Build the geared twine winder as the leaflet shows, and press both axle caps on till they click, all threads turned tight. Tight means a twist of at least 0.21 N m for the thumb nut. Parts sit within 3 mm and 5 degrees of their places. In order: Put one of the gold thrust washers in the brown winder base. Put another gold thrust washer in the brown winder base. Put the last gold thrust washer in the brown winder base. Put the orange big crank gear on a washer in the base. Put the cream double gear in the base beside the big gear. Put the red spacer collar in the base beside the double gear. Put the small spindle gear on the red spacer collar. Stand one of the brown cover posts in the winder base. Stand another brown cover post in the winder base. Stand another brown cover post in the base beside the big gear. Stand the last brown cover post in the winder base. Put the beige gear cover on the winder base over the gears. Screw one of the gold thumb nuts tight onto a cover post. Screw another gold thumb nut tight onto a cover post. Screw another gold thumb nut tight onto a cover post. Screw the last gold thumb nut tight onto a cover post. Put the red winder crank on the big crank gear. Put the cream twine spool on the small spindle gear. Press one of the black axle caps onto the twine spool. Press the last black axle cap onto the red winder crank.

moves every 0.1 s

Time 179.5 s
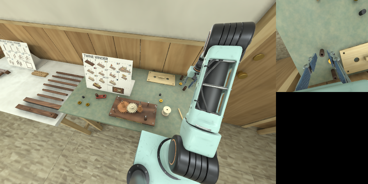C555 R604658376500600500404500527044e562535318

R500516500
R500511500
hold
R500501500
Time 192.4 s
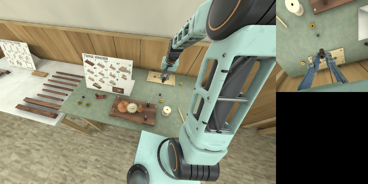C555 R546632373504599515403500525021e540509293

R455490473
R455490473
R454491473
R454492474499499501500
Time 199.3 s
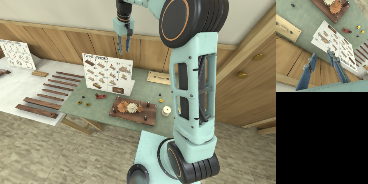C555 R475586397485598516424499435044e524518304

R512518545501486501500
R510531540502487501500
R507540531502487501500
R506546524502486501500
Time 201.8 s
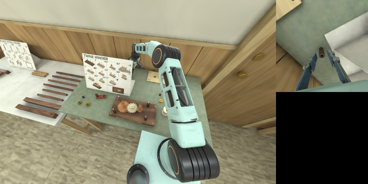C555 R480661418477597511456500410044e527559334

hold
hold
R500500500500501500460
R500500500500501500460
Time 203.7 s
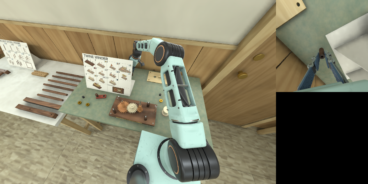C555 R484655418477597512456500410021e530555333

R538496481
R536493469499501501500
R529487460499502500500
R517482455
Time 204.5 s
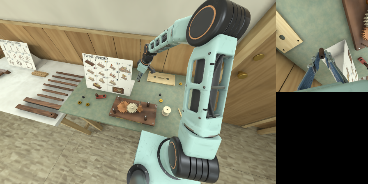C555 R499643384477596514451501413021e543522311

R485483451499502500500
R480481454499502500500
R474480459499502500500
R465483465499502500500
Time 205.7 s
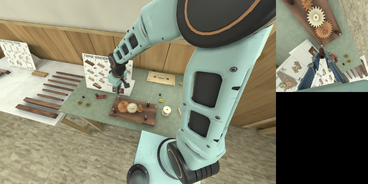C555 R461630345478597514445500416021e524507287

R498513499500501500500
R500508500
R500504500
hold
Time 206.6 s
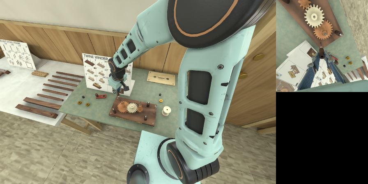C555 R461635345478597514445500417021e523509289

R500505500
R500508500501500500500
R500508501
R500511500
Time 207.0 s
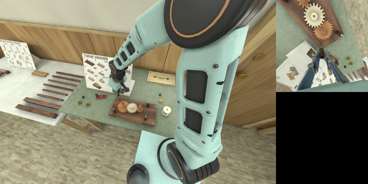C555 R461638345478596515445501417021e522509290

R500515500
R500524500
R500531500
R500531500
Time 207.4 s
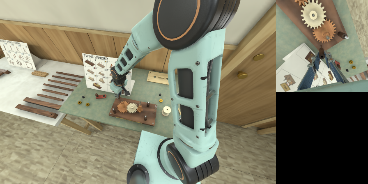C555 R461648345478597515445500417021e518513296

R500525500
R500517500
R500510499
R500504500
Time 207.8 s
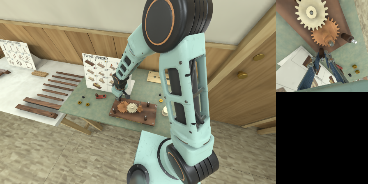C555 R461656345478596515445500417021e515517300

hold
hold
R501502500500500500511
hold
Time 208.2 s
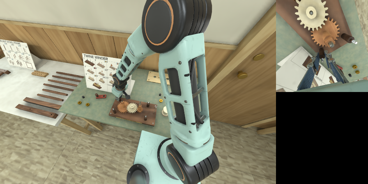C555 R461656345478596515445500417026e515517300

R500501500
hold
R500495500
R500489501
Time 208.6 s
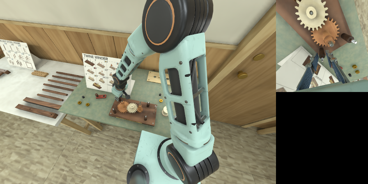C555 R461655345478596515445501417032e515517300

R501477501
R502462501500499500500
R509457505499498499508
R519458514498496498500
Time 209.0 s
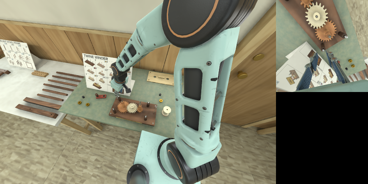C555 R464639347479597514446501416038e522511293

R529467522498496497500
R538477527498496497500
R542487529497495497500
R544493530498495497500
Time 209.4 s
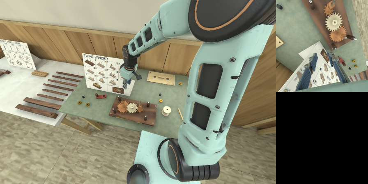C555 R480630358482598510452500412040e532509292

R543498530498496497500
R544501531498496497500
R543505531499496497500
R543507530499496497500
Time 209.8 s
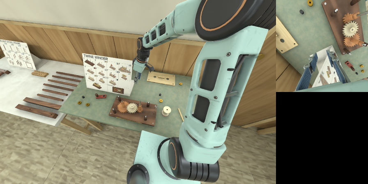C555 R499631372486599506458500409040e539513299

R544508530499496497500
R544510531499496497500
R542511529499496496500
R542513529500496496500
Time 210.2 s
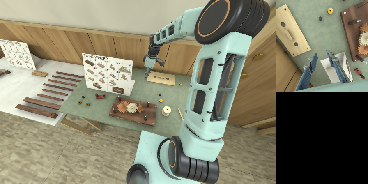C555 R518635385490599503464499407040e546521308

R541514529500496497500
R543515530499496497500
R542517530500496497500
R541519529500496496500
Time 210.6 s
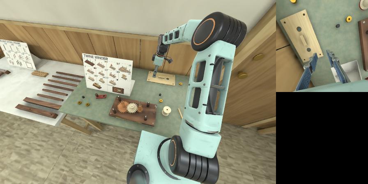C555 R537642398494600501470499405040e552531318

R539520527500496496500
R538522527500495497500
R534523524500496497500
R528523520
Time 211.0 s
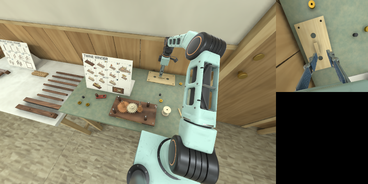C555 R552652409498600499476499403040e557547327

R518520514501499499500
R510515507
R504508503501500499500
hold
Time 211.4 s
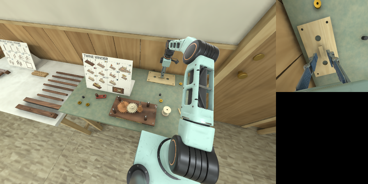C555 R557657412499600500477500403040e558554331

hold
hold
hold
R499504500
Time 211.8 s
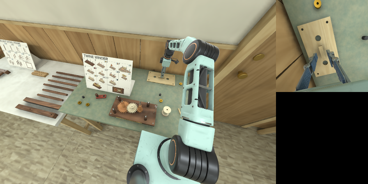C555 R557657412499600500477500403040e558554330

R499509500
R499514500
R499515500
R500512500
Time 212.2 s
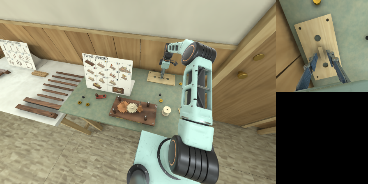C555 R556663412499600500477500403040e558557331

R500508500
R500503501501500500500
R500502500
hold
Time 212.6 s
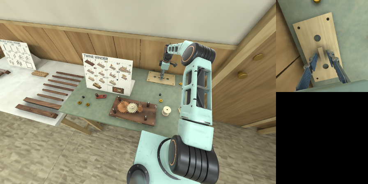C555 R556665412499600501477501403040e558557332

hold
hold
R500499500500500500460
hold
R500500500
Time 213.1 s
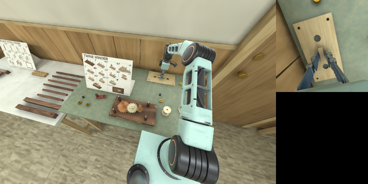C555 R556665412499600501477501403021e558557332

hold
hold
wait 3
R500493500
R499484498
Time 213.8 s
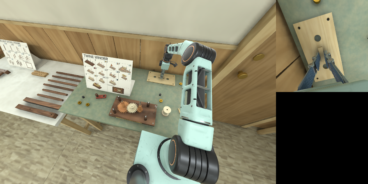C555 R556664412499600501477500403017e558557331

R496471489
R492462478
R488461468
R485465462
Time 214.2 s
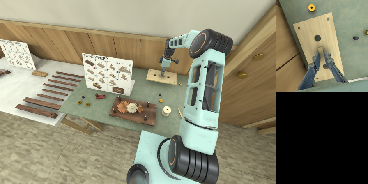C555 R553650403500600502477502403017e558541323

R482469459
R480471458
R477473458
R475475458
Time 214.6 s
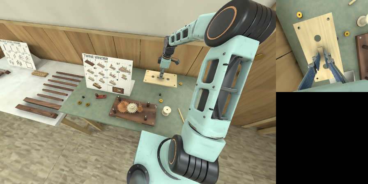C555 R544637385500600502477502403017e554522309

R473477459
R471477459
R470478460
R469480460
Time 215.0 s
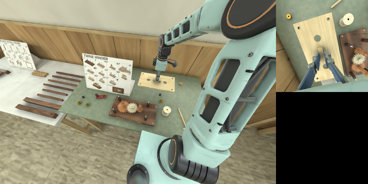C555 R532628367500600502477502403017e548510293

R467481461
R465481461
R464482463
R463484463
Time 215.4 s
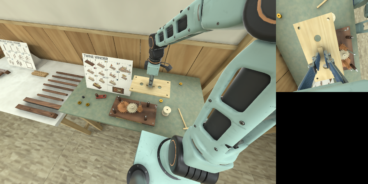C555 R518620350500600502477501403017e541503278

R461486465
R459487466
R458488467
R457491469
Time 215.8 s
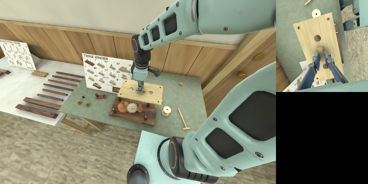C555 R500614334500600501477501403017e536500267

R462497474
R469502481
R480505489
R489507494
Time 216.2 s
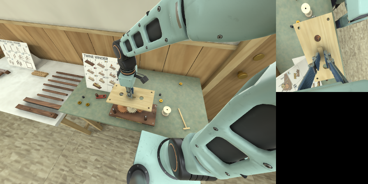C555 R487615325500600501477501403017e533500266

R496505498
R499503500
hold
hold
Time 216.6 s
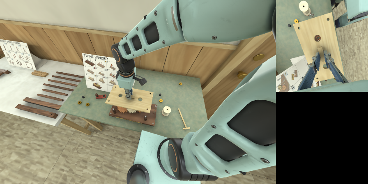C555 R486617325499600501477500403017e533500267

hold
R500505500
R500512500
R500523501
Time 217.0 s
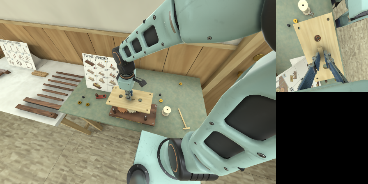C555 R486621325500600501477501403017e533500269

R500530500
R499533500
R500530500
R500522500
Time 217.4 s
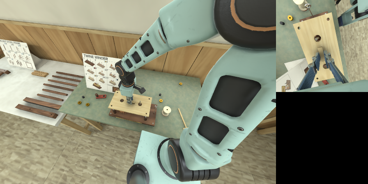C555 R486635325500600500477500403017e532503280

R500513499
R500506499
R500502500
R500500501
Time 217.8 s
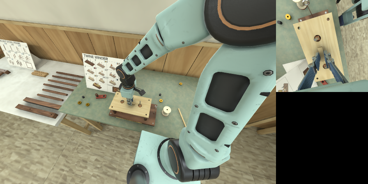C555 R485637325499600501477500403017e531505283

R500500500
R500500500
hold
hold
R500500500
